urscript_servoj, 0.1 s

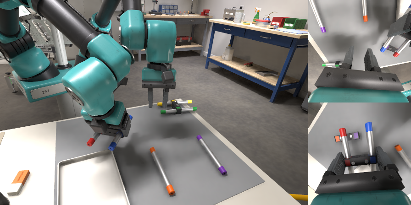R joints -7 56 72 5 67 -117, 700 -134 71, -26 37 -89, 83 56 -1, 80. L joints -22 55 78 -20 45 -10, 746 2 121, 16 -14 -98, -69 -72 -1, 31. Camera 1088 -352 398, -62 61 -49, 69 72 4
servoj([-0.1198, 0.9792, 1.2502, 0.0799, 1.1697, -2.0404]) # right
rq_move(39) # right
servoj([-0.3754, 0.9602, 1.3593, -0.3533, 0.7779, -0.1738]) # left
rq_move(172) # left

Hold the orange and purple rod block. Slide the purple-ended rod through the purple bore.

servoj([-0.1819, 0.9976, 1.2485, 0.1221, 1.1142, -1.9319]) # right
rq_move(65) # right
servoj([-0.3083, 0.9652, 1.2906, -0.3456, 0.8238, -0.2440]) # left
